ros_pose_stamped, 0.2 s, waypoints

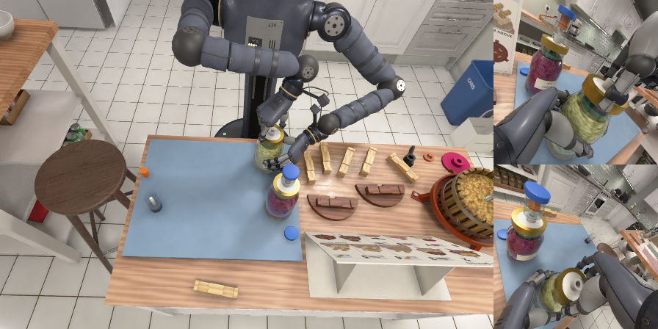R 451 72 188, 2 1 -100, 70 -71 1, 48, tips 13 1 125, 18 84 126, 6 45 63, -10 42 57, -22 41 51. L 451 77 95, -2 -91 -41, -100 3 0, 88, tips 15 9 124, 21 -94 126, 4 -94 125, -12 -94 122, -28 -90 109. Base. Camera 999 43 874, -53 -4 -85, -14 99 4
right_pose: {position: {x: 0.4511, y: 0.0720, z: 0.1882}, orientation: {x: -0.925, y: -0.379, z: -0.009, w: 0.001}}
right_gripper: {position: 0.0485}
right_thumb: {thumb_x: 0.0128, thumb_y: 0.0010, thumb_z: 0.1252}
right_index: {index_x: 0.0182, index_y: 0.0839, index_z: 0.1257}
right_middle: {middle_x: 0.0061, middle_y: 0.0449, middle_z: 0.0629}
right_ring: {ring_x: -0.0096, ring_y: 0.0417, ring_z: 0.0566}
right_little: {little_x: -0.0218, little_y: 0.0415, little_z: 0.0514}
left_pose: {position: {x: 0.4513, y: 0.0771, z: 0.0952}, orientation: {x: 0.586, y: -0.602, z: 0.379, w: 0.388}}
left_gripper: {position: 0.0884}
left_thumb: {thumb_x: 0.0148, thumb_y: 0.0091, thumb_z: 0.1237}
left_index: {index_x: 0.0212, index_y: -0.0943, index_z: 0.1257}
left_middle: {middle_x: 0.0042, middle_y: -0.0944, middle_z: 0.1254}
left_ring: {ring_x: -0.0122, ring_y: -0.0944, ring_z: 0.1217}
left_little: {little_x: -0.0275, little_y: -0.0899, little_z: 0.1088}
base: {forward: 0.0000, left: 0.0000, turn_left: 0.000}

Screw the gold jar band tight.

right_pose: {position: {x: 0.4505, y: 0.0727, z: 0.1872}, orientation: {x: -0.973, y: -0.230, z: -0.002, w: -0.001}}
right_gripper: {position: 0.0332}
right_thumb: {thumb_x: 0.0208, thumb_y: 0.0409, thumb_z: 0.1222}
right_index: {index_x: 0.0194, index_y: 0.0444, index_z: 0.1147}
right_middle: {middle_x: 0.0061, middle_y: 0.0445, middle_z: 0.0634}
right_ring: {ring_x: -0.0106, ring_y: 0.0421, ring_z: 0.0559}
right_little: {little_x: -0.0216, little_y: 0.0417, little_z: 0.0510}
left_pose: {position: {x: 0.4522, y: 0.0766, z: 0.0948}, orientation: {x: 0.586, y: -0.601, z: 0.379, w: 0.389}}
left_gripper: {position: 0.0739}
left_thumb: {thumb_x: 0.0143, thumb_y: -0.0259, thumb_z: 0.1268}
left_index: {index_x: 0.0205, index_y: -0.0730, index_z: 0.1261}
left_middle: {middle_x: 0.0041, middle_y: -0.0786, middle_z: 0.1240}
left_ring: {ring_x: -0.0125, ring_y: -0.0890, ring_z: 0.1218}
left_little: {little_x: -0.0275, little_y: -0.0897, little_z: 0.1089}
base: {forward: 0.0001, left: 0.0000, turn_left: 0.000}
